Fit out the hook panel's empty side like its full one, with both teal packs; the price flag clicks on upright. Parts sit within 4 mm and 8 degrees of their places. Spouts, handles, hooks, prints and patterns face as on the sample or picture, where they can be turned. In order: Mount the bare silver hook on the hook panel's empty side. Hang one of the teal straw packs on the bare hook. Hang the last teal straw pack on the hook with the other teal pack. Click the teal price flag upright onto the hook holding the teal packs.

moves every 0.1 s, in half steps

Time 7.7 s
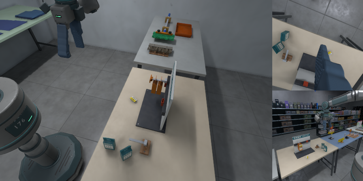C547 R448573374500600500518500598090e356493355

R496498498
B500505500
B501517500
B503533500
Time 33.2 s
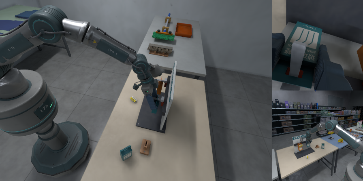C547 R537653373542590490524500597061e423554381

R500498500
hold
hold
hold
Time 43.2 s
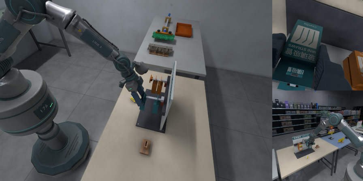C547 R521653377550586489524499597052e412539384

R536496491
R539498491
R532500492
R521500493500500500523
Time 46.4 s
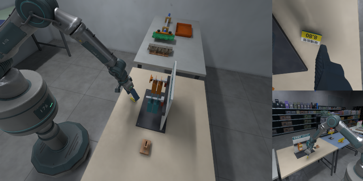C547 R499672403526595519435502576067e415543387

R480518517503486503500
R488508510
hold
R497496500500498500500
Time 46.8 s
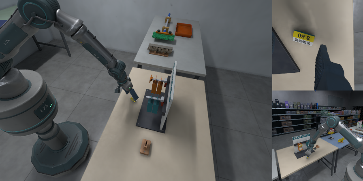C547 R496675406523595521431501572067e416544388

hold
hold
R503512500
R508528504
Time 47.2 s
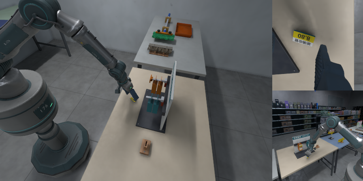C547 R497677406523595521430501571067e417545388

R512540505
R512538505
R510532502
R508526501
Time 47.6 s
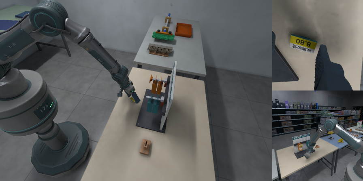C547 R500685407522595521430500571067e421552389

R507522499
R507518499
hold
R500500500
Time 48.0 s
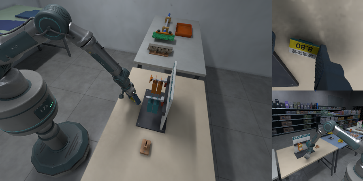C547 R501688407522595521430501571067e423555389

hold
R497498500502500499471
hold
R497498497500500500500
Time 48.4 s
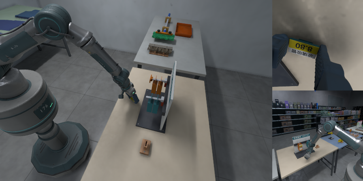C547 R501689407523595522430500571046e423555389

R499496498
hold
hold
hold
R497476497500500500490
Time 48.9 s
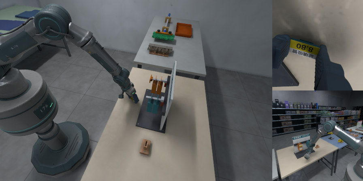C547 R501688407523595521430500571046e423555389

R499452496499502498500
R501434486498506494500
R503438479495512488500
R505452475495520481500
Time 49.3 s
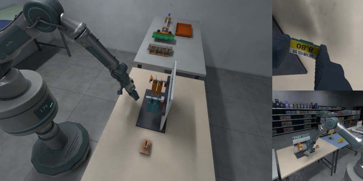C547 R502677404529594518435506576046e418547388

R506466479492524475500
R508474481493526472500
R508474481493526469500
R506476479496526470500
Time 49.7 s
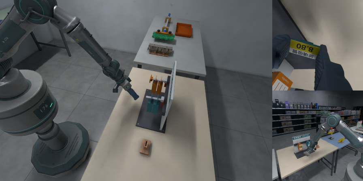C547 R504672400549587506452521585046e414541390

R506474479496524467500
R506474479497522468500
R506472479498522466500
R506472479500522466500
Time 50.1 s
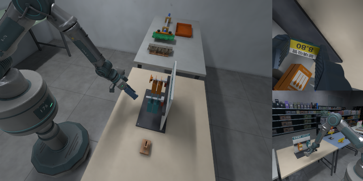C547 R506667396568573495473531591046e411538392

R503474479500520466500
R505474481502518465500
R505472481503516463500
R508470481505516462500
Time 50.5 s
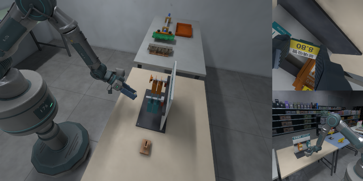C547 R507662393583555487492533594046e412540394

R506470479505514462500
R505472481505514462500
R505472481507512461500
R503472482507510461500
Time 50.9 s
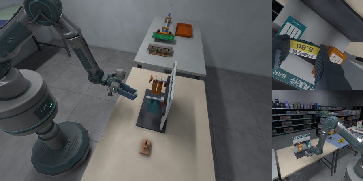C547 R508656389593532481509529595046e416545396

R503472482507508461500
R502472483507508461500
R503472482508506460500
R502472483508504460500
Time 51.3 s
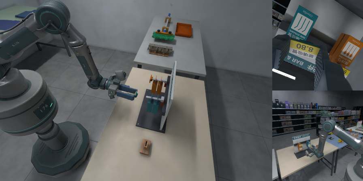C547 R509651386597508478521520596046e421553396

R502472483508504460500
R500474484508502460500
R500476484508502460500
R501478486507500461500
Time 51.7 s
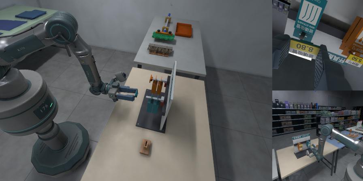C547 R510646383595483476526508596046e426564396

R501478486506500464500
R504476483506500472500
R509474480503500482500
R518476480
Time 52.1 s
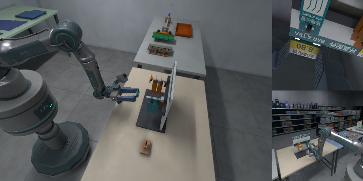C547 R511642380591467475526501596046e430571394

R523486484500500497500
R518492490
hold
hold
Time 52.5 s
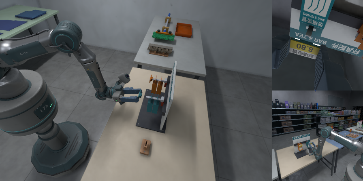C547 R515641378591466475526501596046e430571392

hold
R511498494498500501500
R524500491
R526500491498500501500
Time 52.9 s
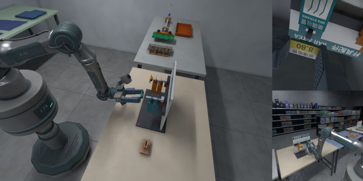C547 R518641377591467475527501596046e430572391

R521498493498500501500
R516496494
R513494494
R512496495
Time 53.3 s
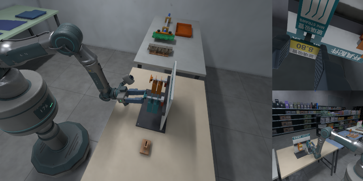C547 R521641376591467476527502596046e431573390

R512496495
R512494495
R509494495
hold
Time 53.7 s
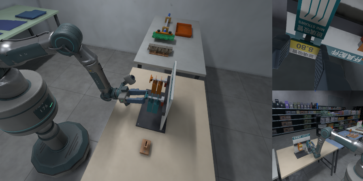C547 R523641376591468475527502596046e431573389

hold
R500498497
R496498498
R494498499
R490498500
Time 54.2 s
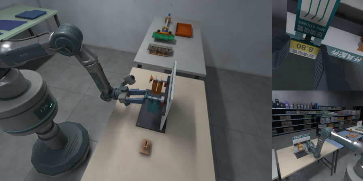C547 R523641376591467476527502596046e431573389

hold
hold
hold
R493498501500502500521
hold
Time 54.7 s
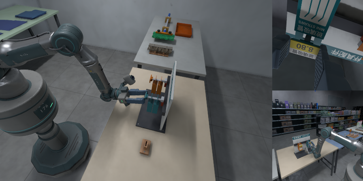C547 R523641376591467476526502596046e431573389

hold
hold
R496498498
hold
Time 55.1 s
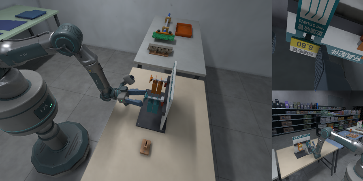C547 R522641376591467475527502596067e431573389

R494498502
R485496510
R467494517
R445490522
